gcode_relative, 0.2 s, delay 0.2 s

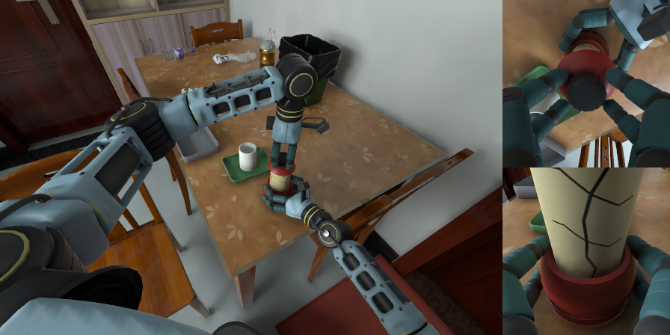R 527 139 35, 50 83 -24, 86 -52 0, 68, tips 20 -40 131, 19 44 132, -19 52 131, -19 -49 132. L 527 138 164, 0 0 -100, -97 -25 0, 36, tips 19 26 131, 19 -26 131, -19 -26 131, -19 27 131. Base. Head 26 48. Camera 124 35 578, 60 29 -74, 44 -90 0

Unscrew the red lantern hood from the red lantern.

T1 G91 G1 X0.0 Y0.0 Z0.0 A0.0 B0.0 C0.0 S52.7
T1 M100 (middle) 0.0 0.0 1.0
T1 M100 (ring) 0.5 0.0 1.0
T2 G91 G1 X-0.3 Y0.0 Z0.2 A0.4 B-0.2 C-23.6 S36.1
